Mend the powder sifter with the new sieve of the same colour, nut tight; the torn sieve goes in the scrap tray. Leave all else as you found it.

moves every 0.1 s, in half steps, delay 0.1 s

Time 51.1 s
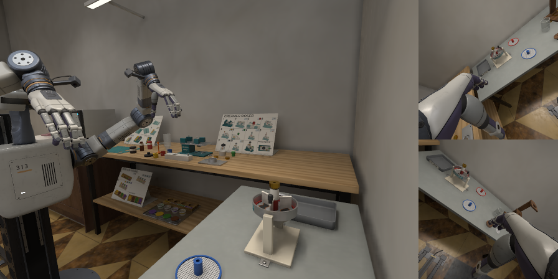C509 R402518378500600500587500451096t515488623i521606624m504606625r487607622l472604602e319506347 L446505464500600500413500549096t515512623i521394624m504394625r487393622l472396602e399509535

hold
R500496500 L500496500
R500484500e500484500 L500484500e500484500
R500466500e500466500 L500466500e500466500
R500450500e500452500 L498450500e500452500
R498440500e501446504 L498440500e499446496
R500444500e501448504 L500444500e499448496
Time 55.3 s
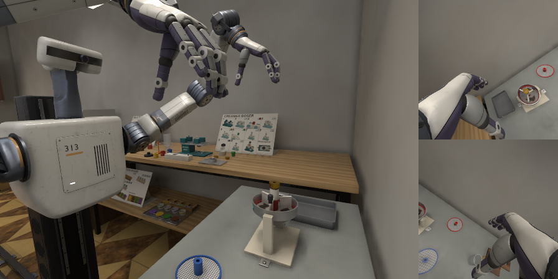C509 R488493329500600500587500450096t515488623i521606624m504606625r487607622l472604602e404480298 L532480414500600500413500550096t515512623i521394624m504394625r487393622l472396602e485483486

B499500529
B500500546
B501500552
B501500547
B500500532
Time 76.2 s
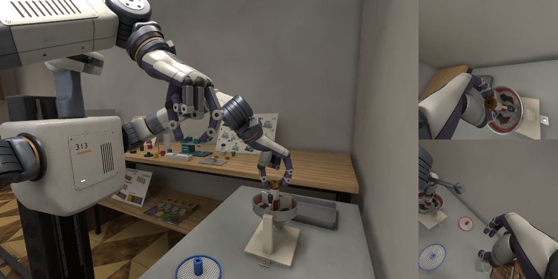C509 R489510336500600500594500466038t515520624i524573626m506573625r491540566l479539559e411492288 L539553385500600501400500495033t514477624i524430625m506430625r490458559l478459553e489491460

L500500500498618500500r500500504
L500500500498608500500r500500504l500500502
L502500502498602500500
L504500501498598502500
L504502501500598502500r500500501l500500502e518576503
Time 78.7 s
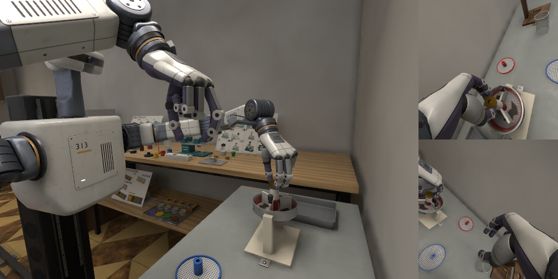C509 R489510336500600500594500466038t515520624i524573626m506573625r491540566l479539559e411491288 L539553385499600501458499591022t514472624i524435625m507436625r490460558l479460552e494520479

L498498498500392498500r500499499l500499499e502476480
L498498498500386498500
L498498498500378498500
L499498496500374498500t504485496r500499499e504464407
L501498496502370500500e499460390
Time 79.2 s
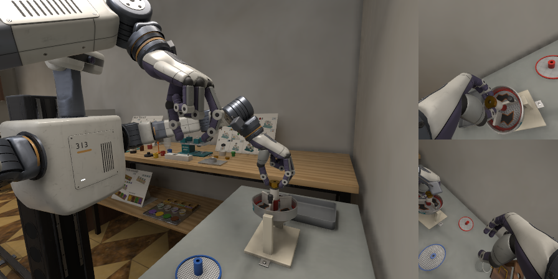C509 R489510336500600500594500466038t515520624i524573626m506573625r491540566l479539559e411491288 L539553385499600499402499521022t514472624i524435625m507436625r490459557l478458551e494514474

L501498496502370500500
L501498496504372501500e486472373
L500500498504372501500e473458366
L500498498504376499500e461454368
L500498498502392498500e462474382
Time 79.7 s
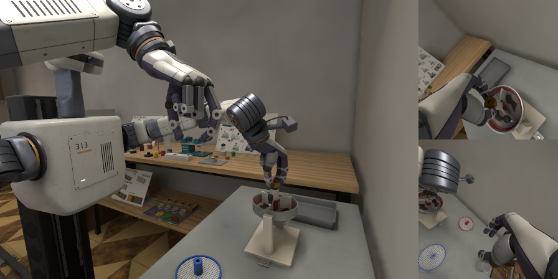C509 R489510336500600500594500466038t515520624i524573626m506573625r491540566l479539559e411491288 L538553385499600499433499426022t514472624i523435625m507436625r490458556l478458551e493506447

L500498498502410500500e463496397
L502498498502424500500t504486496i499506498m499506498r500499500e460502404
L502498498502472500500t501494499i500502500m500503500
L502496498500534498500t500501500i500499500m500499500r500501500
L502498500498584500500t500503500i500498500m501498500r500501500
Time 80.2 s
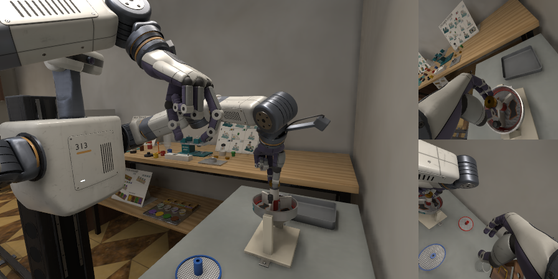C509 R489510336500600500594500466038t515520624i524573626m506573625r491540566l479539559e411491288 L538552385500600500481500402023t514472624i524434625m506435625r490457556l478458551e485502425

L502498500498610500500t500505500i500497500m500496499e514442603
L500498500500622500500i500497500
L498498500500624500500t500502500
L498498500500626500500i500499500m500498500r500501502l500501501e511486622
L500500500500628500500i500499500r500501504l501503503
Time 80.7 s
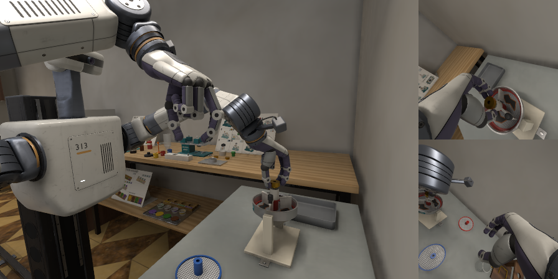C509 R489510336500600500594500466038t515520624i524573626m506573625r491540566l479539559e411492288 L539552385500600500410500456031t514477624i524431625m506431625r490458556l478458551e488492449

L500500502500628500500t501500500i500499500l500502505e507518618
L500500502500622500500i500499500r500501506
L502498500498616500500i500499500l500500502e505540587
L502498500498610500500r500500504l501500502
L504500501498602500500r500500502
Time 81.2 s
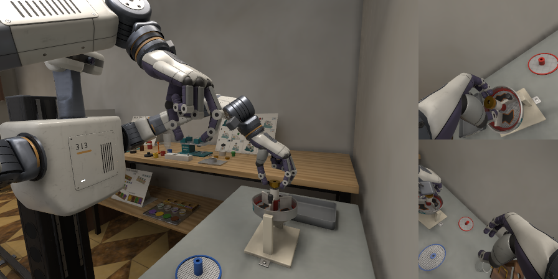C509 R489510336500600500594500466038t515520624i524573626m506573625r491540566l479539559e411492288 L538552385500600501415499552032t515477624i524430625m507430625r490460564l478461556e490496474

L504502501498598500500r500500502l500500502
L504500501500598502500l500500502e520582500
L504500501500598502500e525600474
L502502500500606502500e525604444
L502504500500614500500t500499500i500502500m500501500
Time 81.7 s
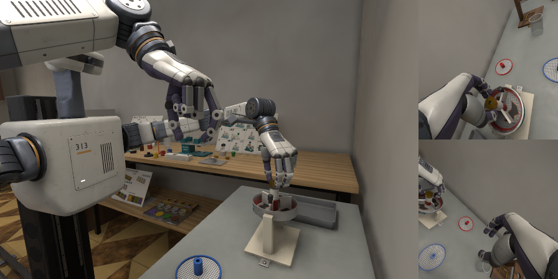C509 R489510336500600500594500466038t515520624i524573626m506573625r491540566l479539559e411492288 L539552385500600501479499598033t515477624i524429625m507430625r490460566l479461559e493513478

L500504500500616500500t500496500i500504500m500504500
L498500498500608500500i500504500
L498500498500594500500t500496500i500504500m500504500
L498498498500558500500t500497500i500504500m500504500
L498500500502524500500t500502500i500504500
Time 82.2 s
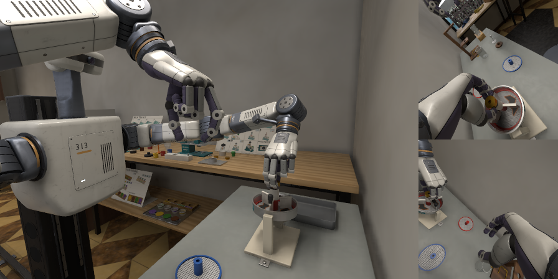C509 R489510336500600500594500466038t515520624i524573626m506573625r491540566l479539559e411491288 L539552385500600499561501580025t515474624i524434625m507434625r490460566l479461559e496521454

Lt500496499i500501500m499500500
Lt501489498i499503499m499502499r500499498l500500498
Lt502482496i499506498m500505498r500500497l501500497
L502500500502472500500i499507498
L500498500500436500500t502483495i499509497m500508497r500500497l501499497
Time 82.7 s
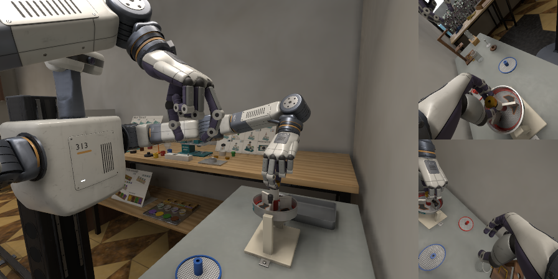C509 R489510336500600500594500466038t515520624i524573626m506573625r491540566l479539559e411491288 L539552385500600500564500577022t515472624i524435625m506435625r491460564l479461557e495520449

L500498500500408500500r500500497e504516623
L498498502498394500500l500500498
L498498500498388500500r499500497l500500498
L498498500498388500500e488480583
L498498498498392500500
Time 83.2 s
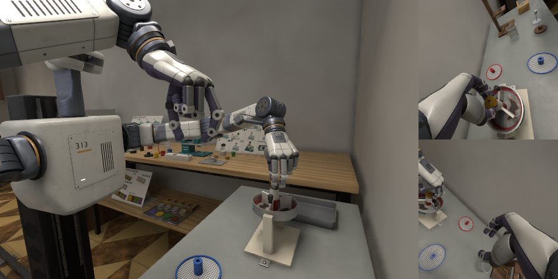C509 R489510336500600500594500466038t515520624i524573626m506573625r491540566l479539559e411491287 L539552385500600501491499600021t514472624i524435625m506436625r490460560l479460554e495522473

L498498498500394500500r500499498l500499498
L498498498500394498500
L498498498500392498500e500472482
L498498498500384498500t504484496r500499499l500499499
L500498498500376500500
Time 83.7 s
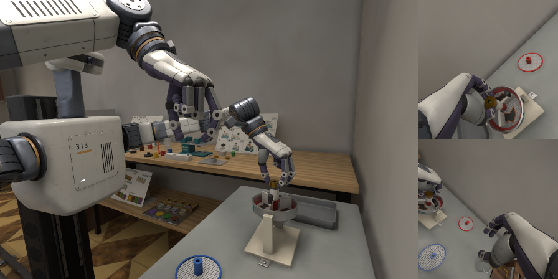C509 R489511336500600500594500466038t515520624i524573626m506573625r491540566l479539559e411491288 L539552385499600500417500556021t513472624i524435625m506436625r490459557l478459551e493515479

L501498496502372500500
L501498496502370498500t505484496r500499499e500462388
L501498496504370499500
L500498498504374499500e484466375
L500500498504372501500e471460368
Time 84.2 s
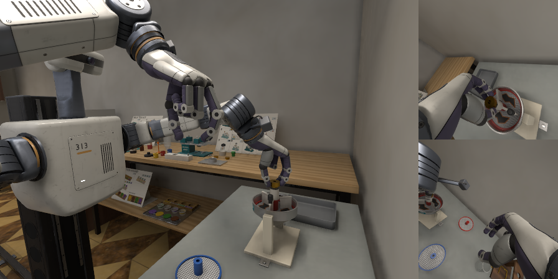C509 R489510336500600500594500466038t515520624i524573626m506573625r491540566l479539559e411492288 L538552385499600499410499457022t514472624i524436625m506436624r490458556l478458551e494508458

L500498498502376500500e462462370
L500498498502394498500e465486385
L502500498502410500500e463500397
L502500498502428500500t503487496i499507498m500506498r500499500e459496406
L502498498500480500500t501495499i500503500m500502500
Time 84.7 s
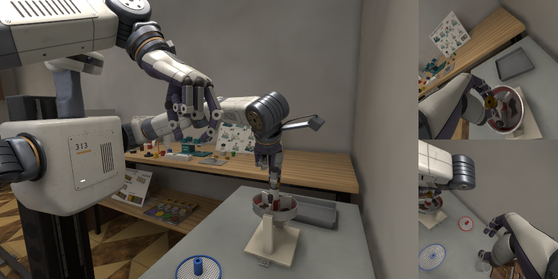C509 R489510336500600500594500466038t515520624i524573626m506573625r491540566l479539559e411491288 L538552385499600500476499403021t514472624i524435625m506436624r490458556l478458551e487503431

L502496498500540498500t500501500i500499500m500499500r500501500
L502498500500588500500t500503500i500497500m500498500r500501500
L502498500500610500500t500505500i500496500m500496500
L500498500500622500500i500497500m500497500e514454615
L498498500500626500500
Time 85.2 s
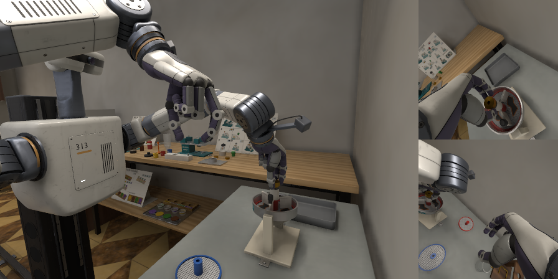C509 R489510336500600500594500466038t515520624i524573626m506573625r491540566l479539559e411492288 L539552385500600500434500425029t514476624i524431625m506432625r490458556l478458551e487495438

L498498500500628500500i500499500m500499500r500501502l500501502
L500500502500626500500m500499500r500501504l500501503e509504622
L502500502500626500500m500499500l501503504
L500498500498622500500t501500500i500499500m500499500r500501506l501501505
L500500500498616500500e505544587
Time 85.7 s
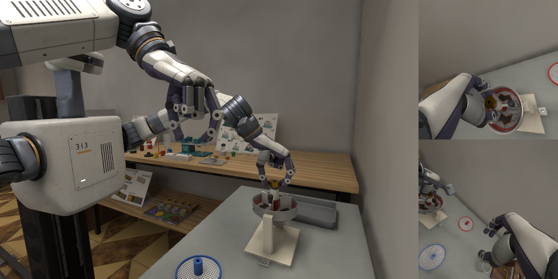C509 R489510336500600500594500466038t515520624i524573626m506573625r491540566l479539559e411491288 L538552385500600501402500519032t514477624i524430625m506430625r490459560l479461554e489492466

L502500500498608500500r500500504l500500503
L504500501500602500500r500500502
L504500501500600502500r500500502l500500502e517572520
L504500501500598502500e523594496
L502500500498600502500e526604470
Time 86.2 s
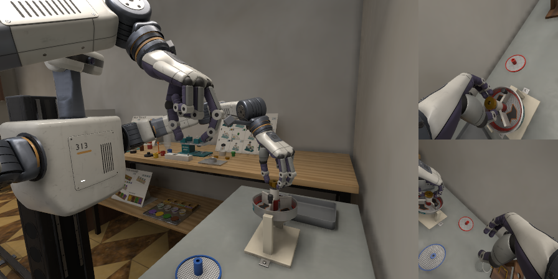C509 R489510336500600500594500466038t515520624i524573626m506573625r491540566l479539559e411492288 L538552385500600501452499588033t515477624i524430625m506430625r491460565l479461559e491505480

L502502500500608502500e522600439
L502504500500616500500t500496500i500504500m500504500
L500504500500612500500i500505500
L498500498500606500500t500496500m500504500
L498500500500588500500t500496500i500505500m500505500
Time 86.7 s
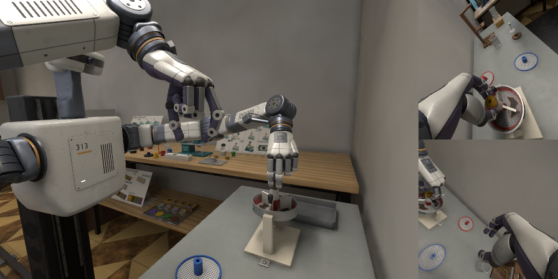C509 R489510336500600500594500466038t515520624i524573626m506573625r491540566l479539559e411492288 L539552385500600500537500593026t515474624i524433625m506433625r491460566l479461559e496523465

L498500500502552500500i499500500
Lt500496499i499502499m500501499
L500498500502504500500t500489497i499505498m500503498r500500497l500500498
Lt500488497l501500497
Li499506499m500505499
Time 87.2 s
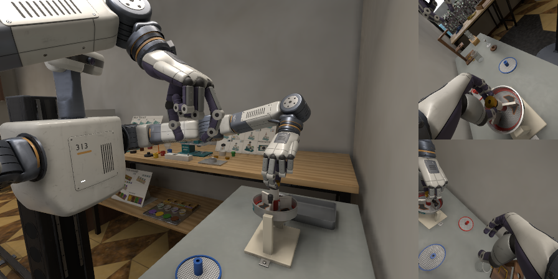C509 R489510336500600500594500466038t515520624i524573626m506573625r491540566l479539559e411492288 L539552385499600500564501577023t516473624i524435625m506435625r491460564l479461558e495520449

Li499506499r500500497l501499498
Ll500500498
Lm500504498r499500497l500500498
L498498498
Lt500489497r500500497l500499498
hold
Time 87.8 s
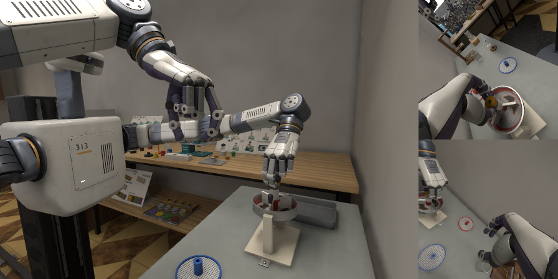C509 R489510336500600500594500466038t515520624i524573626m506573625r491540566l479539559e411492288 L539552385499600500564500577022t516473624i524435625m506436625r490460560l479460554e495520449

Lt500487496i499506498m500505498r500499498l500499498
Lt500489497i499505499m500504499r500499498l500499498
L498498500500498498500t500486496i499506498m500505498
L500498500500470498500t500484496i499507498r500499499e508502551
L500498500500436500500t500483496m500506498
L500496500500408500500t500483495r499498499
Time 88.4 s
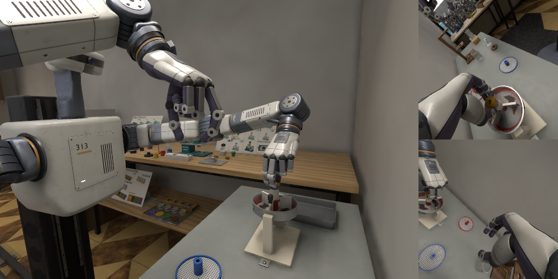C509 R489510336500600500594500466038t515520624i524573626m506573625r491540566l479539559e411492288 L539552385500600500560499580022t515473624i524436625m506436624r490459557l478459551e495520452

L498498500498394500500i499507498
L498498498498386500500e489488606
L498498498498388500500
L498496498498394500500t503484495
L500498498498396500500
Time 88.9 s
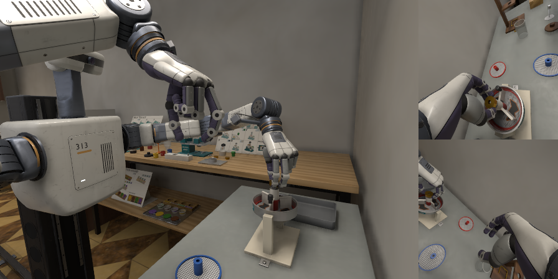C509 R489510336500600500594500466038t515520624i524573626m506573625r491540566l479539559e411492288 L539552385500600501480499598021t513472624i524436625m506436625r490457556l478458551e494520477

L500498498498396500500
L500498498500392500500e500474480
L500498498500386500500
L501498496500376500500
L501496496500374500500t505484496m500507497
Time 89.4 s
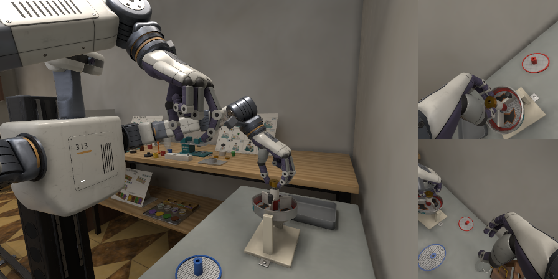C509 R489510336500600500594500466038t515520624i524573626m506573625r491540566l479539559e411492288 L538552385500600500412500548021t513472624i524436625m506436625r490457556l478458551e494513477

L500498498502374500500e501468390
L500498498502374500500
L500498498504374501500e484466375
L498500498502374502500e475466369
L500494498502396500500e469464388
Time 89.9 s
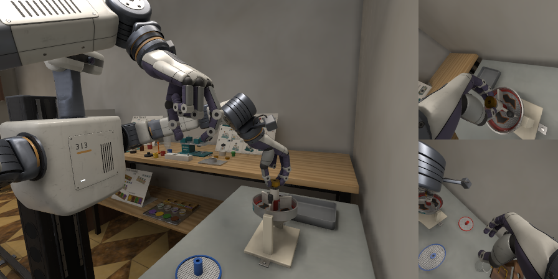C509 R489510336500600500594500466038t515520624i524573626m506573625r491540566l479539559e411491288 L539552385500600499414500449021t515472624i524436625m506436625r490457556l478458551e494507453

L500488498502438500500
L500486498502476500500
hold
hold
hold
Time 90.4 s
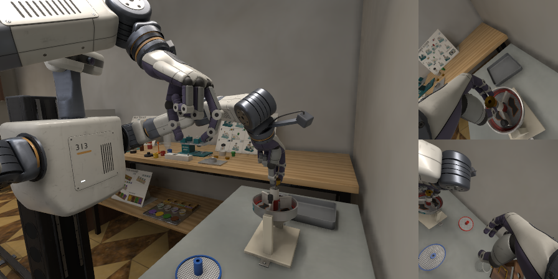C509 R489510336500600500594500466038t515520624i524573626m506573625r491540566l479539559e411492288 L539550385501600500447500415021t516471624i524435625m506436625r490457556l478458551e489502438

L498480500500504502500
L497462504500510502500e492468511
L491452523500522500500e498456542
L486460542500534500500e503458578
L480482559500540500500
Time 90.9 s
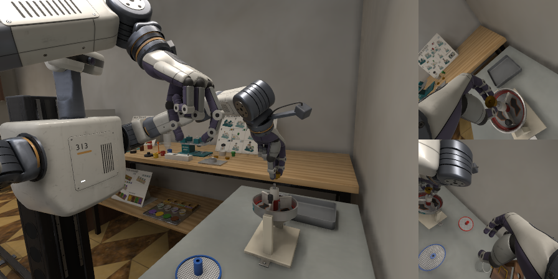C509 R489511336500600500594500466038t515520624i524573626m506573625r491540566l479539559e411492288 L538545386500600500441500419021t517471624i524435625m506436625r490457556l478458551e489497441

R503502505 L477502567500542500500t500485495i499508498m500506498
R514508513500498500500 L477522567500544500500
R528518526500496500500 L477528563500544502500
R546532546500492500500 L477536563500544502500
R561546561500490500500 L480538561500542502500
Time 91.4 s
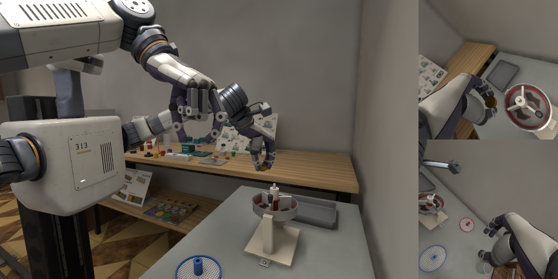C509 R491512338500600500594500467038t515520624i524573626m506573625r491540566l479539559e414492289 L533545401500600500417500444021t516471624i525435625m506436625r490457556l478458551e490495467

R574554572500490500500 L480544559500542500500e487522597
R577556574500490500500 L481546555500542500500e482522592
R579556577500488500500 L481548553500544500500
R577556576500488500500 L482548551500542500500
R578556579500488498500 L482552549500542500500
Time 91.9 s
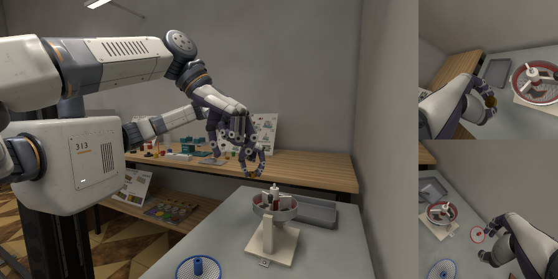C509 R508524355499600500597501475038t515520624i524573626m506573625r491540566l479539559e429495300 L528555414500600500403500477021t516471624i525435625m506436625r490457556l478458551e487501491

R578556579500488498500 L485556546500542502500
R578556579500488498500 L486558542500544502500
R579556577500488498500 L486562540500544500500
R577554574500488498500 L487564536500544500500e463536564
R568548566500488498500 L490566533498542500500e465536552
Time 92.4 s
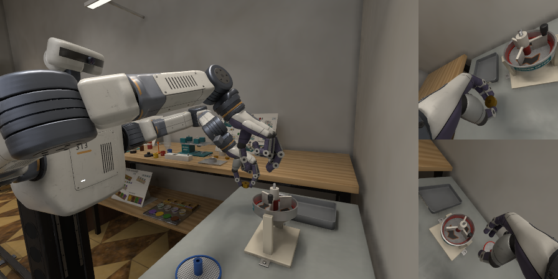C509 R526537373499600500599501485038t515520624i524573626m506573625r491540566l479539559e445501317 L524569425500600500401500513021t516471624i525435625m506436625r490457556l478458551e479511509

R555538554 L491566527498542500500e466532548
R540526536500494498500 L491570523500542500500
R520514520 L493570515500542500500
L496566509500538500500t500486496
L499554506498524500500
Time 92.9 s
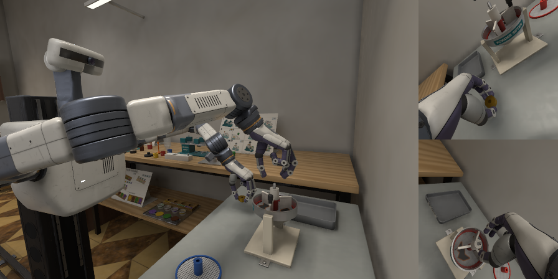C509 R538546385500600500600500492038t515520624i524573626m506573625r491540566l479539559e452507331 L522585431500600500412500547021t516471624i525435625m506436625r490457556l478458551e472519519

L500538502498512500500
R500500500 L500520500
L500508500500500500500
hold
hold
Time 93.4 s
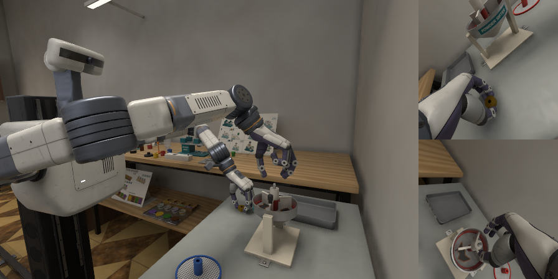C509 R538546385500600500600500492038t515520624i524573626m506573625r491540566l479539559e452507331 L522594432500600500418500557021t516471624i525435625m506436625r490457556l478458551e472522520

hold
hold
hold
L500502500
hold
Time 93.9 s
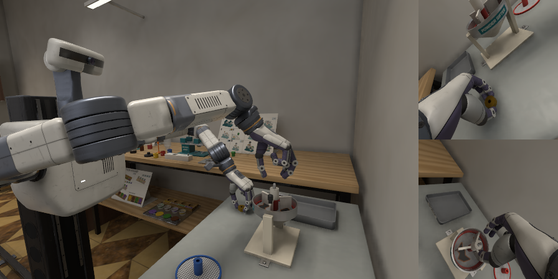C509 R538546385500600500600500492038t515520624i524573626m506573625r491540566l479539559e452507331 L522594432500600500417500556021t516471624i525435625m506436625r490457556l478458551e472522520

hold
hold
R500518498 Lt500493498i499504499m500504499
R501536496 Lt501500500i500501500m500501500
R503554496 Lt500502500i500498500m500498500
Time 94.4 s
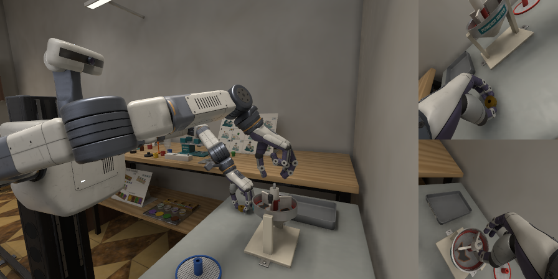C509 R538546385500600500600500492038t515520624i524573626m506573625r491540566l479539559e452507331 L522594432500600500417500556021t515471624i525435625m506436625r490457556l478458551e472522520

R502558498t500506500i500493500m500494500 Lt500504500i500495500m500496500
R500548500t500512500i500487500m500488500 Lt500508500i500490500m500490500r500501502l500501502
R498532500t500512500i500487500m500488500 Lt500509500i499491500m500491500r501503503l500501504
Rt500510500i500493500m500495500 Lt500505500i499495500m500494500r500502506l500501503
Rt500500499 Lr500501504l501502503
